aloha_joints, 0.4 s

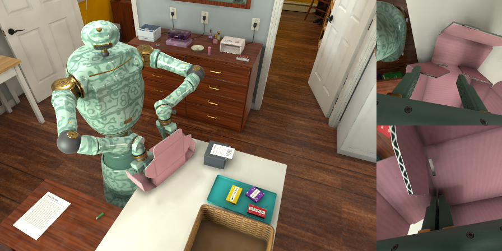R joints 91 32 -117 107 72 -72 110, 485 -139 31, 35 0 -94, -2 100 0, 3. L joints 88 26 -102 114 97 -95 32, 408 74 86, 13 1 -99, 99 3 13, 66. Torso joints 327. Base. Camera 1188 -603 1088, -52 55 -66, 73 68 -1
[1.543, 0.458, -1.782, 1.988, 1.696, -1.657, 0.554, 0.60, 1.585, 0.555, -2.035, 1.864, 1.255, -1.264, 1.918, 0.02, 0.327, 0.000, 0.000, 0.000]

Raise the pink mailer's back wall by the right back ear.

[1.540, 0.450, -1.760, 1.899, 1.709, -1.645, 0.467, 0.60, 1.576, 0.549, -2.038, 1.852, 1.253, -1.255, 1.906, 0.04, 0.327, 0.000, 0.000, 0.000]
